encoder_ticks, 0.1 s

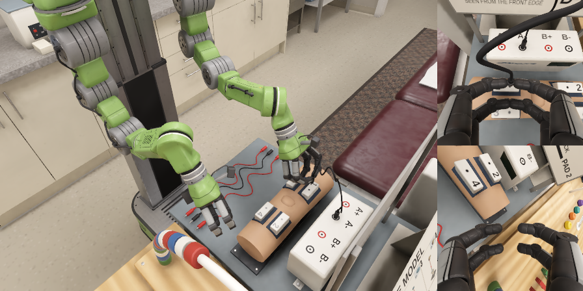R joints 0 -12 43 95 35 -109 65, 579 -196 900, 58 0 -82, 71 -50 50, 22, tips 19 -19 131, 18 19 131, -18 19 131, -18 -19 131. L joints -16 -10 70 47 17 -89 131, 644 78 886, 56 -1 -83, -1 -100 0, 7, tips 18 12 130, 18 -11 130, -18 -6 129, -18 6 129. Torso joints 667. Base. Camera 870 -447 1566, -54 47 -70, 71 70 -7
2045,1908,2532,3123,2443,813,2787,22,19,-19,131,18,19,131,-18,19,131,-18,-19,131,1870,1935,2848,2586,2245,1041,3540,7,18,12,130,18,-11,130,-18,-6,129,-18,6,129,667,0,0,2048

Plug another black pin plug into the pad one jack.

2045,1908,2532,3123,2443,813,2787,22,18,-18,131,18,20,131,-18,19,131,-18,-19,131,1869,1929,2844,2589,2240,1050,3539,0,18,8,128,17,-4,126,-18,-2,126,-18,2,126,667,0,0,2048
